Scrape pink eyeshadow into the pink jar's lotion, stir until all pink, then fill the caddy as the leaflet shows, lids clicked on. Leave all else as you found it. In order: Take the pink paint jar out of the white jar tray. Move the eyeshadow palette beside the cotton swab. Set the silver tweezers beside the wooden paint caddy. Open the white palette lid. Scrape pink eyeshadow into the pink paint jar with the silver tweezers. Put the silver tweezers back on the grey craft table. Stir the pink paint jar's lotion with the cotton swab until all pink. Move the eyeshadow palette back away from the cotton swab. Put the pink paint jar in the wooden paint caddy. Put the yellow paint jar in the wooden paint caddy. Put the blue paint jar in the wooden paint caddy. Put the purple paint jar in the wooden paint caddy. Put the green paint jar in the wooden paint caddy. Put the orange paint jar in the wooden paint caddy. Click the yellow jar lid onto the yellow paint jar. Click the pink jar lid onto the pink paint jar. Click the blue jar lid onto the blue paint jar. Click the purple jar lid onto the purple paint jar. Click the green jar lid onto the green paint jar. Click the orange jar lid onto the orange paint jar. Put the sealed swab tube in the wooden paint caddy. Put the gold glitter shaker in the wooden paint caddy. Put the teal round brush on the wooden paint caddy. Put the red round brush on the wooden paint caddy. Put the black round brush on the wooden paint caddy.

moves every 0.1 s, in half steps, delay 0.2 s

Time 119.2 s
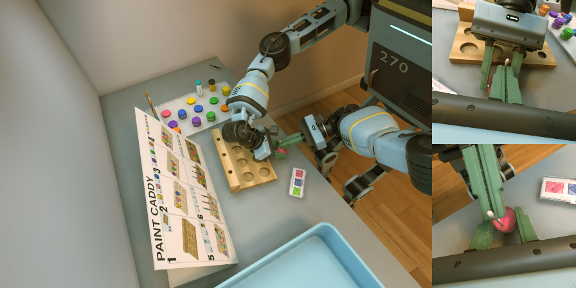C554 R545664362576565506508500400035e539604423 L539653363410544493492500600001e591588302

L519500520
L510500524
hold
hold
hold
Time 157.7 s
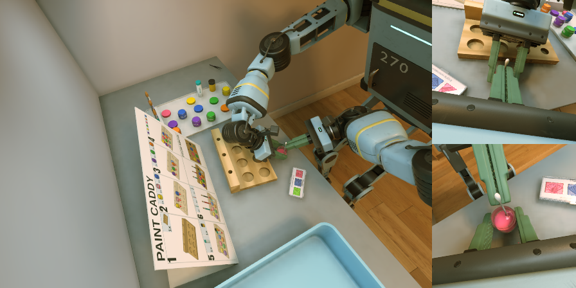C554 R546664362576565506508500400035e539604423 L544653363410544493493500600001e594592298

L489500470
L521500470
L530500498
L521500529
L491500531
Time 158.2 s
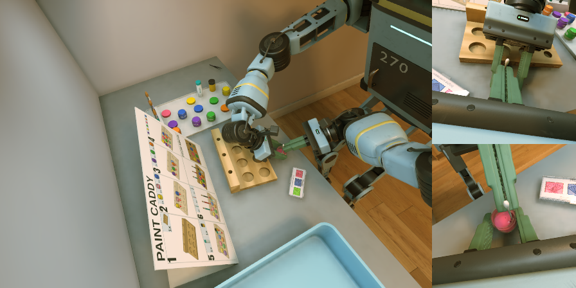C554 R545664362576565506508500400035e539604423 L543653360410544493492500600001e595592296

L465500511
L475500481e501486493
L502500463
L527500482
L535500512
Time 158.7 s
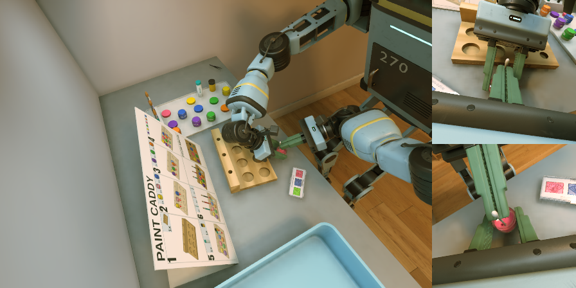C554 R545664362576564506508500400035e539604423 L540653362410544493492500600001e593592299

L507500532
L477500530
L470500497
L482500469
L512500470
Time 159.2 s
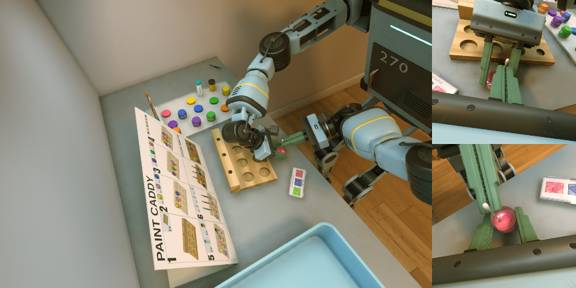C554 R545664362576565506508500400035e539604423 L541653365410544493492500600001e593593300

L536500491
L522500522
L494500537e484504535
L472500516
L468500485
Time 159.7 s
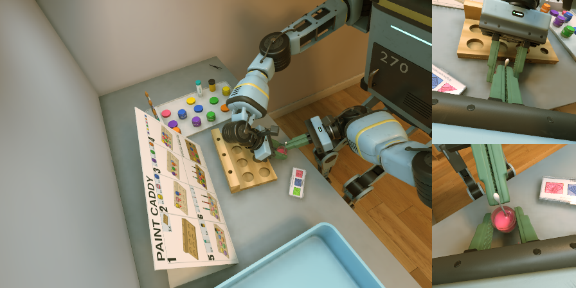C554 R546664362576565506508500400035e539604423 L544653363410544493493500600001e594593297

L495500469
L527500473
L531500504
L514500533
L485500528
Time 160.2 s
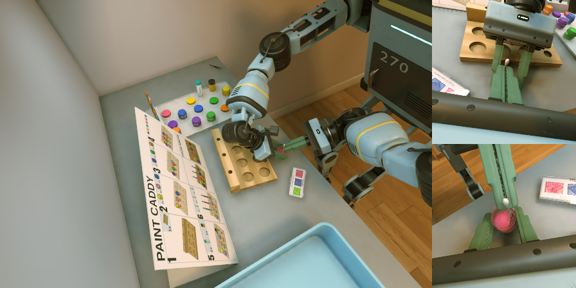C554 R546664362576564506508500400035e539604423 L543653360410544493492500600001e595592296

L463500503
L479500477
L509500464
L528500488
L530500519e494506514
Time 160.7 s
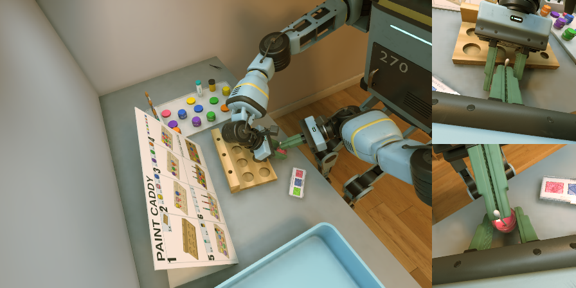C554 R545664362576564506508500400035e539604423 L540653361410544493492500600001e594592298

L503500532
L472500525
L470502493
L489500465
L517500471
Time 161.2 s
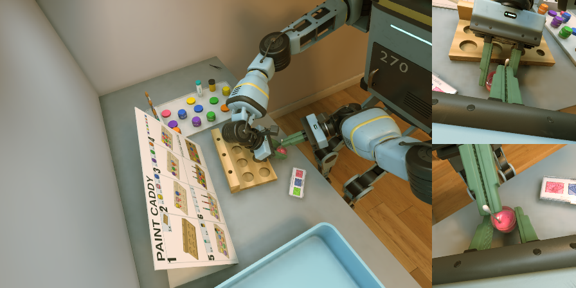C554 R545664362576565506508500400035e539604423 L541653365410544493493500600001e593593300

L536500495
L518500518
L488500526
L485500519
hold
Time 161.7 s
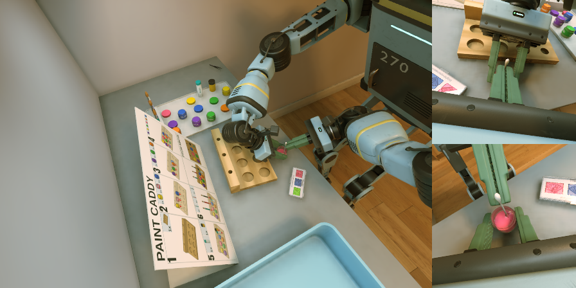C554 R546664362576565506508500400035e539604423 L544653363410544493492500600001e595593297

hold
L500500500
hold
L490500494
L480500483
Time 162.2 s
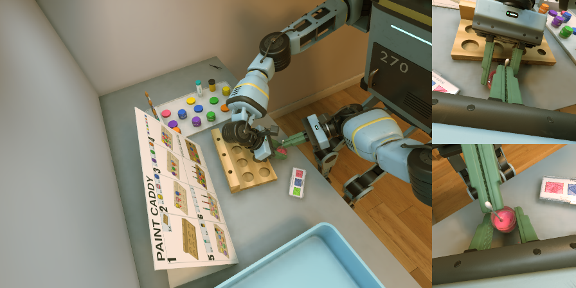C554 R545664362576565506508500400035e539604423 L542653364410544493492500600001e594594299

L496500478
L522500478e507492483
L530500501
L515500530
L488500530
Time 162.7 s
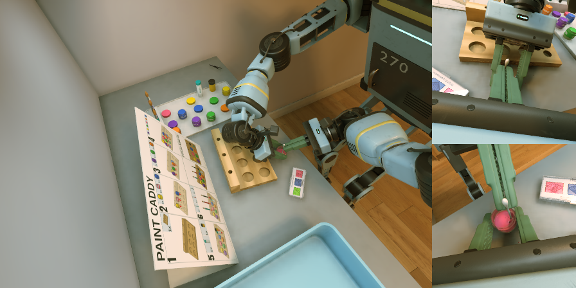C554 R545664362576564506508500400035e539604423 L543653360410544493492500600001e595592296

L462500505
L474500479
L507500465
L529500483
L531500518
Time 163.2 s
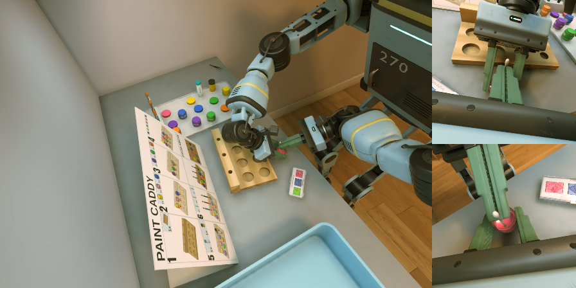C554 R545664362576564506508500400035e539604423 L540653362410544493492500600001e594592299

L507500532
L472500525
L467502496
L487500466e509484478
L515500468e510486475
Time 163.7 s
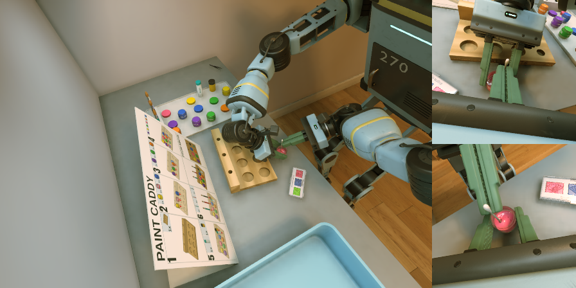C554 R545664362576565506508500400035e539604423 L541653365410544493492500600001e593594300

L536500495
L523502524
L489500537
L470500515
L470500479
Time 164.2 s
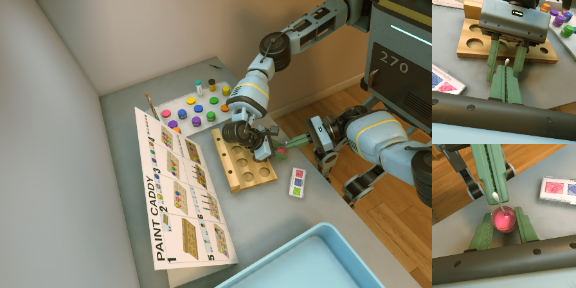C554 R546664362576565506508500400035e539604423 L544653364410544493492500600001e594593298

L496500466
R502500499500500500500 L529500479
L532500506
L511500535
L483500529
